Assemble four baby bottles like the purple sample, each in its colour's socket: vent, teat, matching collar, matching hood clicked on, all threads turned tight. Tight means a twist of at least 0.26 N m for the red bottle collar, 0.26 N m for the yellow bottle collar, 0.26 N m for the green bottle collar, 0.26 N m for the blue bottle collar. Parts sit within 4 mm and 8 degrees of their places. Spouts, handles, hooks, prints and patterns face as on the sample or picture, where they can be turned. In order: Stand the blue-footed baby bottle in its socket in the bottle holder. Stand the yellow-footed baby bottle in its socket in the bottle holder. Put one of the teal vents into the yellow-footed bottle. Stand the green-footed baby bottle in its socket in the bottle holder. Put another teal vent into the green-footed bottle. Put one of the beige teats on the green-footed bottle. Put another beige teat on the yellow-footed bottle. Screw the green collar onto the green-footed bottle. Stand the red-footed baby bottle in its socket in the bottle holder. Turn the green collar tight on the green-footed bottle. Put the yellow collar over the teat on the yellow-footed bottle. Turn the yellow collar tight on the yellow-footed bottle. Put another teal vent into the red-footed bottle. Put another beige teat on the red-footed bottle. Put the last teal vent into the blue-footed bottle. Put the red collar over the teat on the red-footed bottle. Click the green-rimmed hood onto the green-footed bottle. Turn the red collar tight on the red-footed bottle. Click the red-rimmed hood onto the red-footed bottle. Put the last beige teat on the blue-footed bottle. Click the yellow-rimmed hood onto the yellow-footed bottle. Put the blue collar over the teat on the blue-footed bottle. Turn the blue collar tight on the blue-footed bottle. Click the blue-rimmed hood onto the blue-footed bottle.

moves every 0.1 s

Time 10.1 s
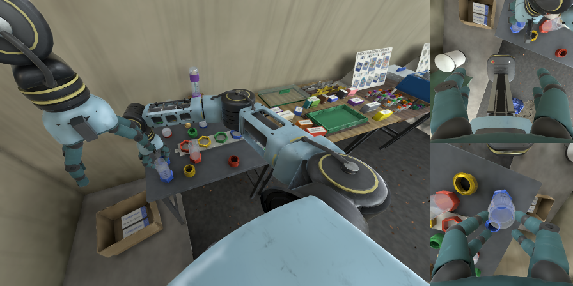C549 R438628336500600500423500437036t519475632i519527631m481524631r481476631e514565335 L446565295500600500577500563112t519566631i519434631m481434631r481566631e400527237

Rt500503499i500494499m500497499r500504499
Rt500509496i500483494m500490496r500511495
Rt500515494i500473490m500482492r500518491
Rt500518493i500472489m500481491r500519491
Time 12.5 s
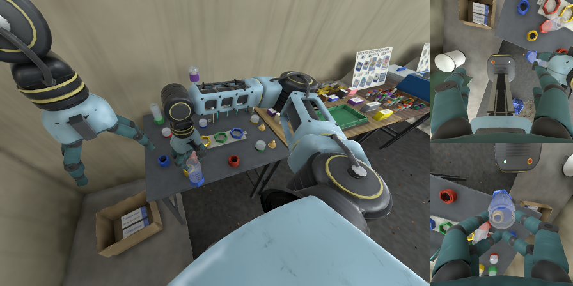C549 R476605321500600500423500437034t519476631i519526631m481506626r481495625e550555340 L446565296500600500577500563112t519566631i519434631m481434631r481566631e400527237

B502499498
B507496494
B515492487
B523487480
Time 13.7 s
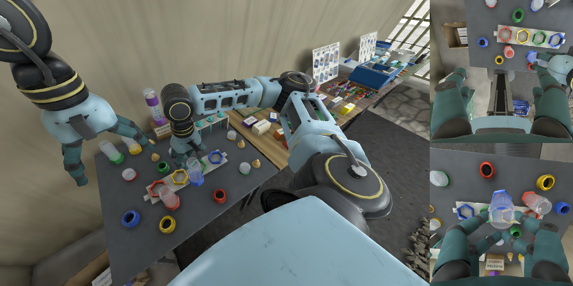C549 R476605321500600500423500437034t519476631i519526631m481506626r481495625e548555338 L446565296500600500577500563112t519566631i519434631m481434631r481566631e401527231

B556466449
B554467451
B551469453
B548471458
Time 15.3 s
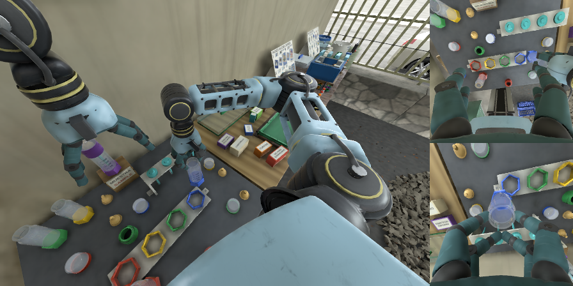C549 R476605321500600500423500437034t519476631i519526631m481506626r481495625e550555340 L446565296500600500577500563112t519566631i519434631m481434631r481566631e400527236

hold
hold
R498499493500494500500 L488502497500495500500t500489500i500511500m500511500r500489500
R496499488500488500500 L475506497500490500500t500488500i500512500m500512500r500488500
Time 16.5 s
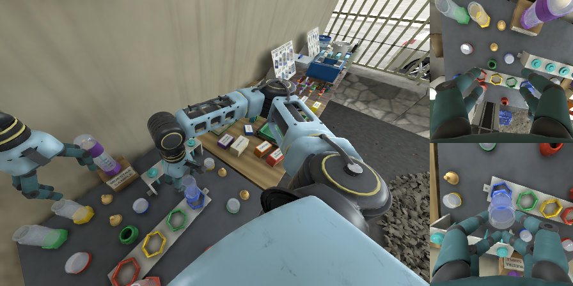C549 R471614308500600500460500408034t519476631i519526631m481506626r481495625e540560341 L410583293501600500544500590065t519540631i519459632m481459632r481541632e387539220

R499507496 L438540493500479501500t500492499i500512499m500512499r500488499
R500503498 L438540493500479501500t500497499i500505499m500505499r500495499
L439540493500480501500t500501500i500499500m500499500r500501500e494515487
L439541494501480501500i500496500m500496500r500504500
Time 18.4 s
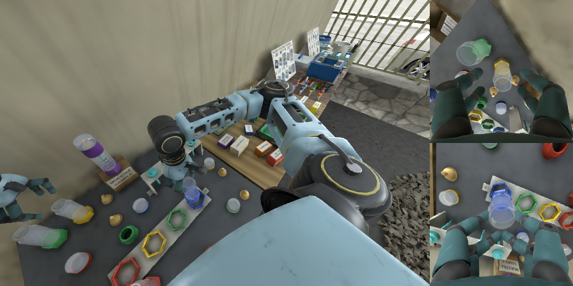C549 R471616307500600500466500406034t519476631i519526631m481506626r481495625e539560341 L362618288500600500483500598060t519538631i519462631m481462631r481538631e383554214

R511515498 L502498496500483500500
R508517498e505504499 L503498495500480500500
R503518500 L503498494500478500500
R501518499 L502499494500477500500
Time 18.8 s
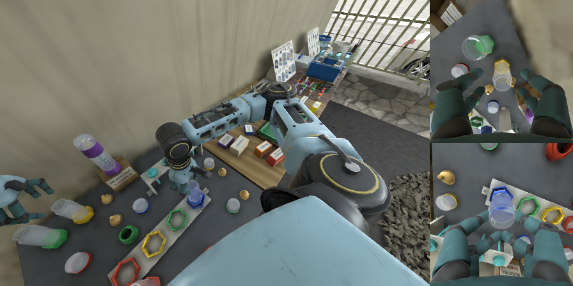C549 R473621306499600500466500406034t519476631i519526631m481506626r481495625e542562341 L362617287500600500466500594060t519538631i519462631m481462631r481538631e382553213

R501515500 L502500494500477500500
R501512499 L502501494500478500500
R501507500500500500500 L502501496500482500500
L502501497499487500500
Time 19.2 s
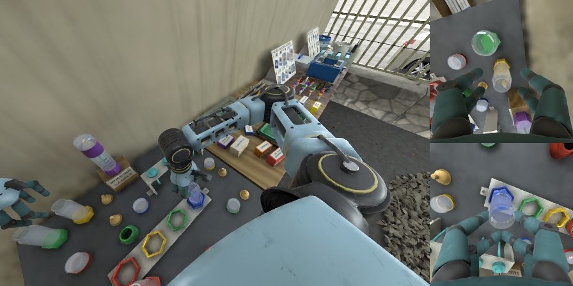C549 R473626306499600500466500406034t519476631i519526631m481506626r481495625e542564341 L362617285500600501442500582060t519538631i519462631m481462631r481538631e382554211

hold
L501500499500496500500
hold
hold
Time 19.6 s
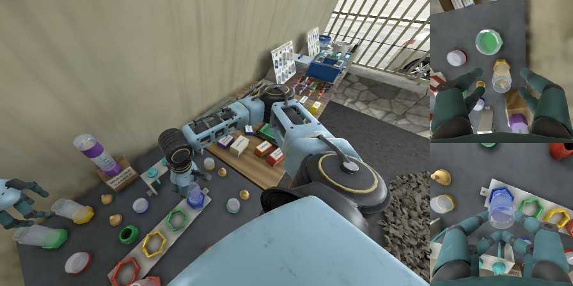C549 R473626307500600500466500406034t519476631i519526631m481506626r481495625e542564341 L363618285500600500437500577060t519538631i519462631m481462631r481538631e382554211

hold
hold
R501502499t500509498i500484495m500496498r500504498 L510501507500505500500t500495500i500505500m500505500r500495500
R501503499t500501500i500501500m500501500r500501500 L520503514500510500500
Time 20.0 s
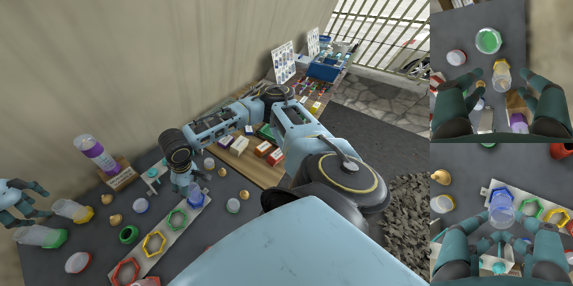C549 R473626307500600500466500406035t519475631i519526631m481507626r481494626e542564341 L364618286500600500438500579056t519536631i519464631m481464631r481536631e382554212

Rt500498500i500502500m500502500r500498500 L528504520499514500500t500495500
R501502499t500496500i500504500m500504500r500496500 L530505521500515500500t500496499i500507499m500507499r500493499
R501499499t500490500i500509500m500517503r500482503 L523509515500511500500t500499500i500501500m500501500r500499500
R501492499t500483500i500515500m500525505r500474505 L514515508
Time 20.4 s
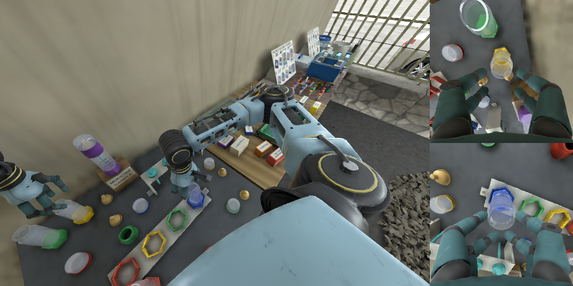C549 R473626306500600500466500406048t519468631i519533631m481516628r481485627e542564341 L372620292500600500450500587047t519532631i519469631m481469631r481531631e383554216

R501479499t500489500i500509500m500524504r500475504 L506520502
R499468502t500497500i500503500m500516502r500483502 L502521500
R493466516500502500500m500509501r500490501 L500518499
R487472532500503500500m500505500 L500513499
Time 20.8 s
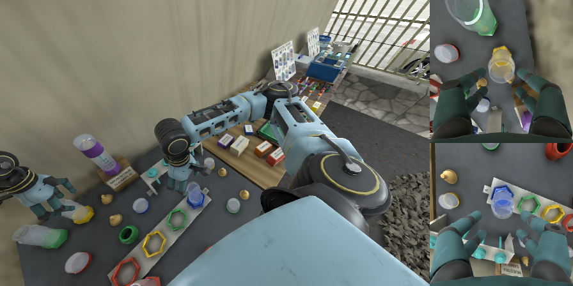C549 R472617309500600500465500406061t519461631i519539631m481536631r481464631e542561341 L372627293500600500451500587049t519533631i519468631m481468631r481533631e384557218

R480483547500505500500
R476491555500505500500 L501503499
R475498559500506500500r500499500e489495500 Le500496503
R474502561501506500500
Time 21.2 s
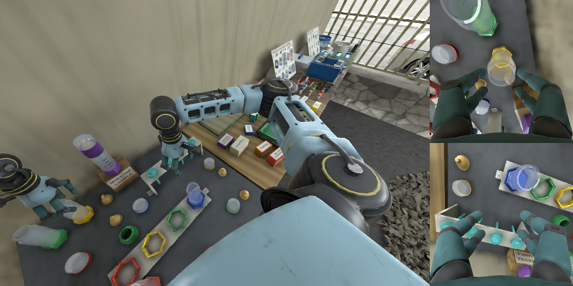C549 R465615326500600499459499409060t519462631i519538631m481538631r481462631e541559341 L372628292500600500451500587049t519533631i519468631m481468631r481533631e384558218

R474506561501506501500
R475509560501506501500
R477512555501506501500
R480514548502506500500
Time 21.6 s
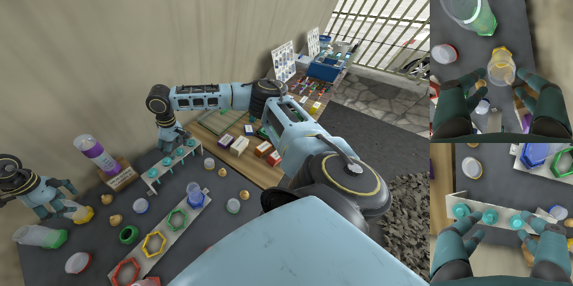C549 R458617342500600498454499411060t519462631i519538631m481538631r481462631e534560341 L373628292500600500451500587049t519533631i519468631m481468631r481533631e384557218

R486514535502505500500
R491513522
R496509511501502501500 L501499499
hold
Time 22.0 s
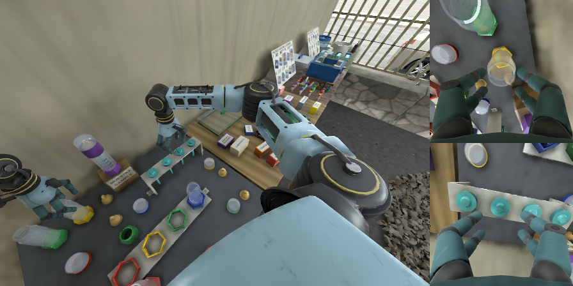C549 R454621352500600499451500413060t519462631i519538631m481538631r481462631e530561340 L373628292500600500451500587049t519533631i519468631m481468631r481533631e384557218

hold
hold
hold
Lt500494500i500506500m500506500r500494500
Lt500488500i500512500m500512500r500488500
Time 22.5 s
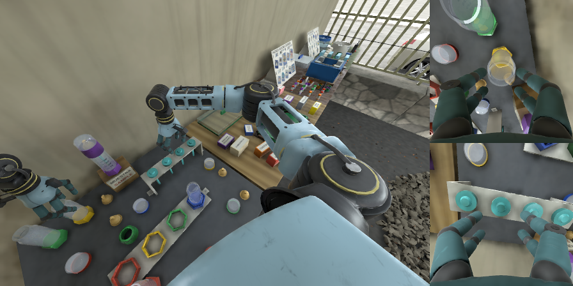C549 R453622352500600500450500413060t519462631i519538631m481538631r481462631e530562340 L373628292500600500451500587044t519530631i519470631m481470631r481530631e384557218

Lt500488500i500512500m500512500r500488500
Lt500488500i500512500m500512500r500488500
Lt500496499i500507498m500504499r500497499
Lt500490496i500518494m500511496r500489496
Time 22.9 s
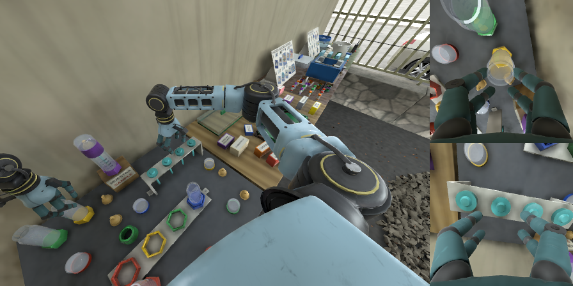C549 R453622352499600500450500413060t519462631i519538631m481538631r481462631e529562340 L373628292500600500451500587036t519525632i519473632m481482631r481519631e384557218

Lt500484493i500528489m500518491r500482491
Lt500482493i500528489m500518491r500482491
Lm500511494r500489494
L501496499t500483494m500505498r500495498
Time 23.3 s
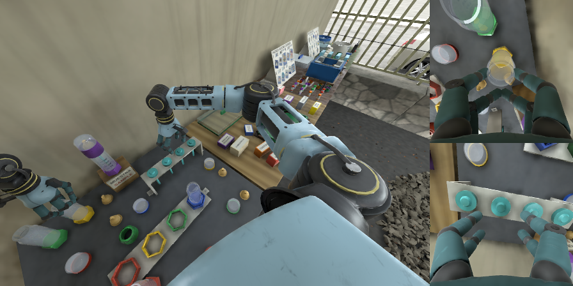C549 R453622352500600500450500413060t519462631i519538631m481538631r481462631e530562340 L373628292500600500451500587034t519524631i519474631m481494625r481506625e384557218

L502491499500499500500
L504482498500494501500
L510474497500488501500
L525469493500482500500
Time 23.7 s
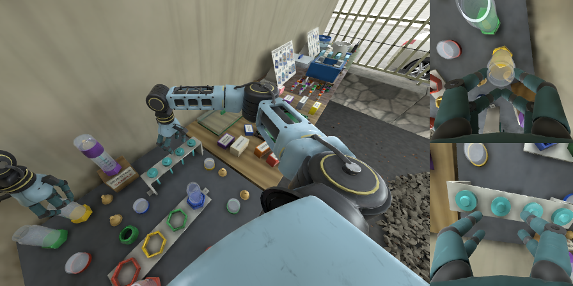C549 R453622352500600500450500413060t519462631i519538631m481538631r481462631e530562340 L374623292499600500445500583034t519524631i519474631m481494625r481506625e384555217

L541469489500478500500
L554474486500477500500
L561480484500476500500
L564485483500476499500
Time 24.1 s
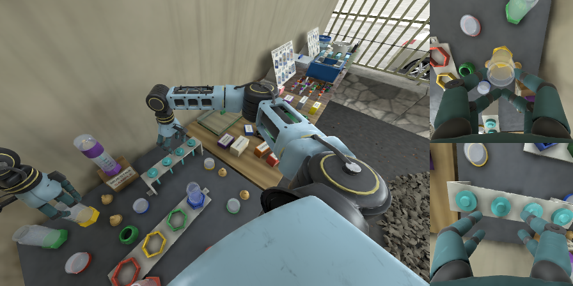C549 R453622352500600500450500413060t519462631i519538631m481538631r481462631e530562340 L390615288499600501426499567034t519524631i519474631m481494625r481506625e382551212

L565489482500475499500
L566492482499475499500
L567495482499475499500
L567497482499476499500
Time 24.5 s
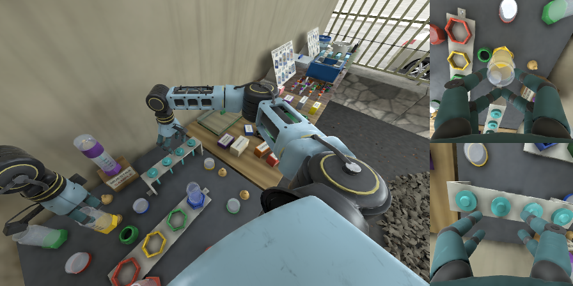C549 R453622352500600500450500413060t519462631i519538631m481538631r481462631e529562340 L408613283499600500412499547034t519524631i519474631m481494625r481506625e382549212

L567499482500476499500
L567501482500476499500e507495522
L566503482500475499500
L561505483500475499500
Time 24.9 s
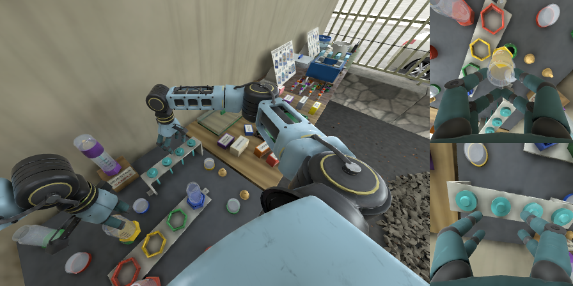C549 R453622352500600500450500413060t519462631i519538631m481538631r481462631e529562340 L431613278499600500402499519034t519524631i519474631m481494625r481506625e384548217

L554508485500476499500
L540509488500481499500
L527510492499486499500
L514507495
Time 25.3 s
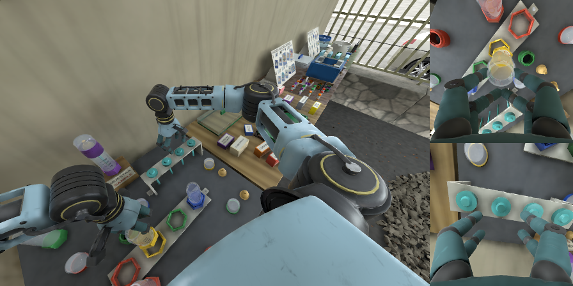C549 R453622352499600500450500413060t519462631i519538631m481538631r481462631e529562340 L443616274499600500400499498034t519524631i519474631m481494625r481506625e386548225

L507504497500496499500
hold
hold
L501499499500500500500
hold
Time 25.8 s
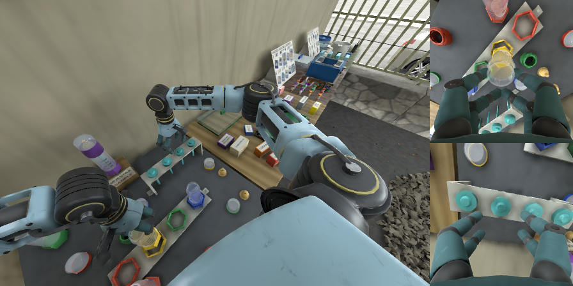C549 R453622352499600500450500413060t519462631i519538631m481538631r481462631e529562340 L445617274500600500400500496034t519524631i519474631m481494625r481506625e387549226

R501505499t500505500i500495500m500495500r500505500 L500502497500499500500
R501514499 L499506492500498499500
R501522499501500499500 L499511490
R501525499t500505499i500493499m500492499r500507499 L500515491
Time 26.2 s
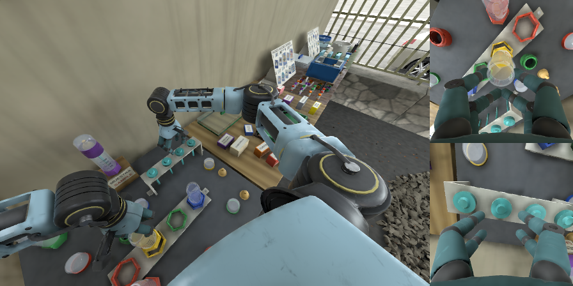C549 R453625352500600500450500413052t519466631i519534631m481534631r481466631e529563340 L444618272501600500400501495034t519524631i519474631m481494625r481506625e386549224

R501522499t500501500i500499500m500499500r500501500 L500518495500499499500
R501516499 L500519497
R501510499 L501517499
Ri500501500 L501513499
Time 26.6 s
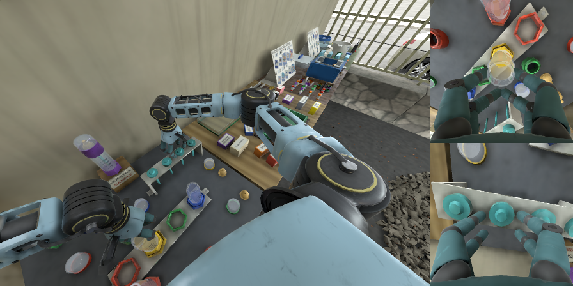C549 R454631352500600500450501413049t519467631i519533631m481532631r481468631e528566339 L444623271501600500400501494034t519524631i519474631m481494625r481506625e386553224

L500509499
hold
hold
hold
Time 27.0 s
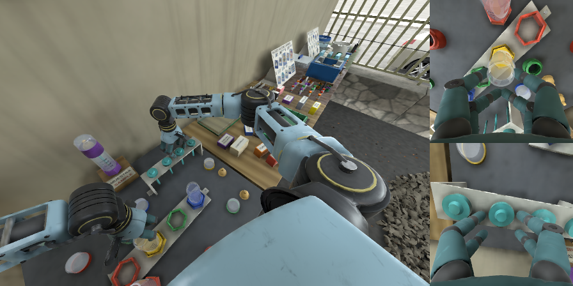C549 R453631353500600500450500413049t519467631i519532631m481532631r481467631e528566340 L444626272502600500400502494034t519524631i519474631m481494625r481506625e386554225

Rm500501500
Ri500501500
Rt500506500i500495500m500495500r500506500 Lt500488496i500521492m500504498r500496498
Rt500512500i500488500m500488500r500512500 L501501500t500496499i500508498m500501499r500499499
Rt500512500r500512500 L501502500t500501500i500499500m500499500r500501500
Rt500512500i500488500m500488500r500512500 Lt500503500i500497500m500497500r500503500
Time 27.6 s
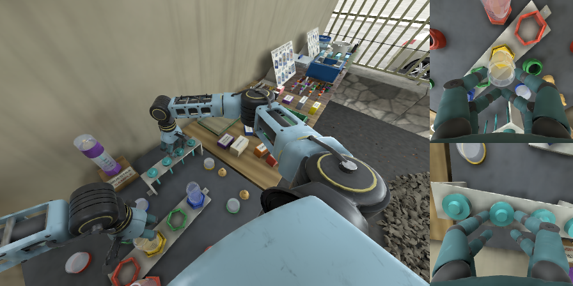C549 R453631353500600500450501413037t519474632i519528631m481524631r481476631e528566340 L444627272502600500400502494036t519526631i519473631m481493625r481507625e386554225

Rt500503499i500495499m500497499r500503499 L500501499t500504500i500495500m500495501r500505501
R501499499t500509497i500484496m500490497r500510496 L500498499t500515500i500484499m500476504r500524504
R501494499t500515494i500474491m500483493r500518492 L500492499t500517500i500488500m500474505r500525505
R501482499t500517494i500472490m500481492r500520491e500489502 L501479500t500509500i500493500m500477504r500522504
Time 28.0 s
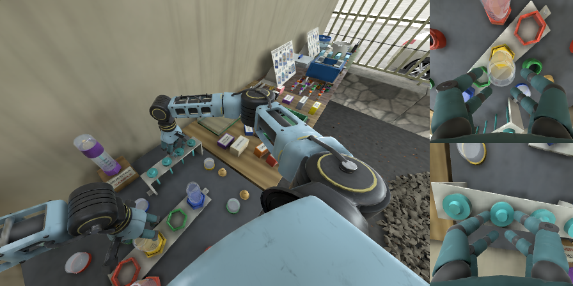C549 R454630352501600500450501413033t519477631i519526631m481510627r481491627e528566339 L444626271502600500400502494064t519541631i519461631m481472630r481528630e386554224

R501467499t500519494i500470489m500484493r500516493 L498468499500501500500t500499500i500499500m500487502r500513502e499481494
R501450498m500491496r500509496 L481466497500504500500t500496500i500501500m500493501r500507501e495482481
R501436498t500518494 L461471495500508500500r500504500
R499429493 L441481494500511501500
